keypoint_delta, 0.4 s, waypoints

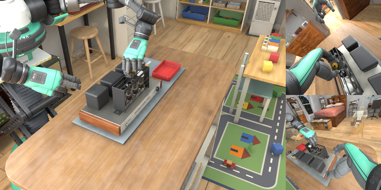R -253 478 704, 24 70 67, 94 -1 -33, 69, tips 15 5 124, 24 89 126, 6 89 125, -10 40 66, -22 39 59. L -47 549 877, 1 100 1, 47 -1 88, 22, tips 15 -25 124, 24 -63 126, 6 -60 126, -10 -40 66, -22 -39 60. Base. Camera 738, 0 60 80, 100 0 0

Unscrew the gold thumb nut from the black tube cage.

R500500500t500500500i500500500m500500500r500500501l500500500 L502499501470500487525500515t501487498i499508498m500505497r500500497l501500497 B500500500
